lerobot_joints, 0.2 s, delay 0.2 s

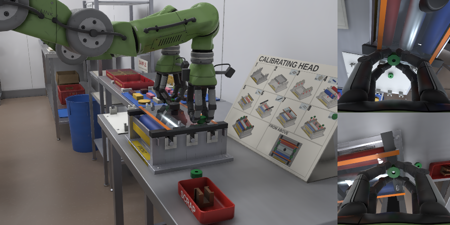R joints -9 -10 69 41 137 125 -114, 517 -125 114, -1 1 -100, -17 -98 0, 6, tips 18 -12 146, 18 10 145, -18 9 144, -18 -9 145. L joints -13 9 27 76 122 146 145, 520 95 115, 0 0 -100, -98 -18 0, 8, tips 19 11 147, 18 -12 146, -18 -12 147, -18 12 147. Torso joints 847. Base. Camera 98 -925 381, 36 89 -27, 93 -38 0
{"right_j1.pos": -9.3, "right_j2.pos": -9.8, "right_j3.pos": 68.6, "right_j4.pos": 41.2, "right_j5.pos": 136.7, "right_j6.pos": 124.6, "right_j7.pos": -114.3, "right_grip.pos": 5, "right_thumb_x.pos": 18.1, "right_thumb_y.pos": -11.6, "right_thumb_z.pos": 145.5, "right_index_x.pos": 18.4, "right_index_y.pos": 10.2, "right_index_z.pos": 145.2, "right_middle_x.pos": -18.4, "right_middle_y.pos": 8.7, "right_middle_z.pos": 144.3, "right_ring_x.pos": -18.4, "right_ring_y.pos": -8.7, "right_ring_z.pos": 145.1, "left_j1.pos": -13.2, "left_j2.pos": 8.9, "left_j3.pos": 26.5, "left_j4.pos": 76.0, "left_j5.pos": 121.7, "left_j6.pos": 145.6, "left_j7.pos": 145.1, "left_grip.pos": 6, "left_thumb_x.pos": 18.5, "left_thumb_y.pos": 11.4, "left_thumb_z.pos": 146.6, "left_index_x.pos": 18.4, "left_index_y.pos": -12.3, "left_index_z.pos": 146.2, "left_middle_x.pos": -18.4, "left_middle_y.pos": -11.8, "left_middle_z.pos": 146.5, "left_ring_x.pos": -18.4, "left_ring_y.pos": 12.1, "left_ring_z.pos": 146.7, "t1.pos": 847.5, "forward.pos": 0.0, "left.pos": 0.0, "turn_left.pos": 0.0}

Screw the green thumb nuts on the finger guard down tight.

{"right_j1.pos": -9.4, "right_j2.pos": -9.1, "right_j3.pos": 65.4, "right_j4.pos": 45.0, "right_j5.pos": 135.4, "right_j6.pos": 126.4, "right_j7.pos": -92.8, "right_grip.pos": 0, "right_thumb_x.pos": 18.1, "right_thumb_y.pos": -6.6, "right_thumb_z.pos": 143.5, "right_index_x.pos": 18.4, "right_index_y.pos": 2.2, "right_index_z.pos": 142.2, "right_middle_x.pos": -18.4, "right_middle_y.pos": 3.4, "right_middle_z.pos": 142.0, "right_ring_x.pos": -18.4, "right_ring_y.pos": -1.7, "right_ring_z.pos": 142.1, "left_j1.pos": -13.2, "left_j2.pos": 7.1, "left_j3.pos": 29.7, "left_j4.pos": 74.1, "left_j5.pos": 123.3, "left_j6.pos": 143.7, "left_j7.pos": 123.7, "left_grip.pos": 0, "left_thumb_x.pos": 18.7, "left_thumb_y.pos": 2.9, "left_thumb_z.pos": 143.8, "left_index_x.pos": 18.4, "left_index_y.pos": -2.9, "left_index_z.pos": 142.9, "left_middle_x.pos": -18.4, "left_middle_y.pos": -2.4, "left_middle_z.pos": 142.3, "left_ring_x.pos": -18.4, "left_ring_y.pos": 2.2, "left_ring_z.pos": 142.5, "t1.pos": 847.6, "forward.pos": 0.0, "left.pos": 0.1, "turn_left.pos": 0.0}
